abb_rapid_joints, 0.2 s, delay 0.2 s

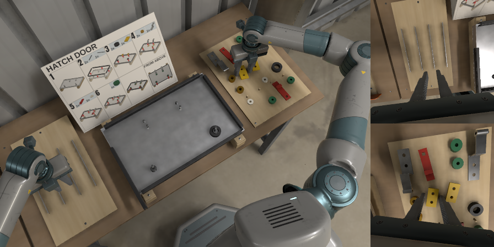R joints 85 60 -91 98 -93 86 -125, 597 -410 17, -1 0 -100, -28 -96 0, 45. L joints 96 65 -87 116 -84 97 -128, 519 369 137, 0 0 -100, 0 -100 0, 26. Torso joints 672. Base. Camera 138 155 1169, 31 -20 -93, -53 -85 0
T_ROB_R: MoveAbsJ [85.0,59.8,-90.6,98.2,-93.1,85.8,-125.1], vmax, fine, tool0;
T_ROB_R: g_MoveTo 44.6;
T_ROB_L: MoveAbsJ [96.3,64.6,-86.6,116.0,-83.8,96.6,-128.1], vmax, fine, tool0;
T_ROB_L: g_MoveTo 25.8;
Set_torso [671.5];
Set_base [0.0,0.0,0.0];

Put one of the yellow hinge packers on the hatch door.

T_ROB_R: MoveAbsJ [84.6,59.7,-90.7,98.1,-93.3,85.5,-125.1], vmax, fine, tool0;
T_ROB_R: g_MoveTo 4.6;
Set_base [0.0,-0.1,0.0];
